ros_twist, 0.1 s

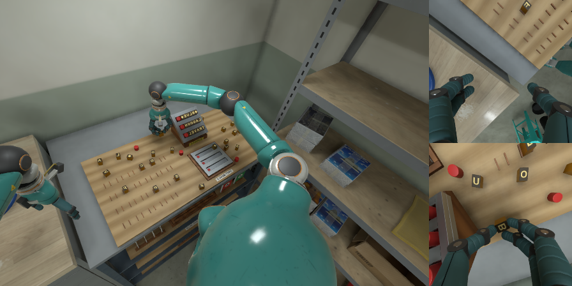R 616 -265 931, 2 0 -100, 63 77 1, 11, tips 0 -14 145, 12 19 147, -12 9 144. L 526 220 1032, 0 0 -100, -94 -33 0, 93, tips 0 56 145, 12 -54 147, -12 -54 147. Base. Camera 82 196 1657, 30 -59 -75, -80 -58 14

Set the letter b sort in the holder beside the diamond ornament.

right_twist: {linear: {x: -0.207, y: 0.047, z: 0.026}, angular: {x: -0.07, y: -0.07, z: 1.01}}
right_gripper: {position: 0.000}
right_thumb: {thumb_x: 0.000, thumb_y: 0.000, thumb_z: 0.000}
right_index: {index_x: 0.000, index_y: 0.000, index_z: 0.000}
right_middle: {middle_x: 0.000, middle_y: 0.000, middle_z: 0.000}
left_twist: {linear: {x: 0.000, y: 0.000, z: 0.000}, angular: {x: 0.00, y: 0.00, z: 0.00}}
left_gripper: {position: 0.093}
left_thumb: {thumb_x: 0.000, thumb_y: 0.000, thumb_z: 0.000}
left_index: {index_x: 0.000, index_y: 0.000, index_z: 0.000}
left_middle: {middle_x: 0.000, middle_y: 0.000, middle_z: 0.000}
cmd_vel: {linear: {x: 0.000, y: 0.000}, angular: {z: 0.00}}
